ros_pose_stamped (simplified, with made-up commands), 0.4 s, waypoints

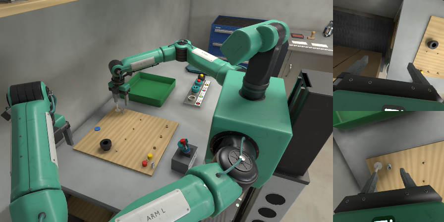R 695 -214 91, -1 -1 -100, -100 6 1, 63. L 571 341 278, 1 0 -100, 0 -100 0, 110. Camera 118 619 767, 27 -75 -60, -94 -35 2
right_pose: {position: {x: 0.6950, y: -0.2138, z: 0.0907}, orientation: {x: 0.687, y: -0.726, z: 0.000, w: 0.005}}
right_gripper: {position: 0.0627}
left_pose: {position: {x: 0.5706, y: 0.3405, z: 0.2779}, orientation: {x: -1.000, y: 0.000, z: -0.005, w: 0.000}}
left_gripper: {position: 0.1100}

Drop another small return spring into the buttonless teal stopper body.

right_gripper: {position: 0.0247}
left_pose: {position: {x: 0.5705, y: 0.3405, z: 0.2780}, orientation: {x: -1.000, y: 0.000, z: -0.005, w: 0.001}}
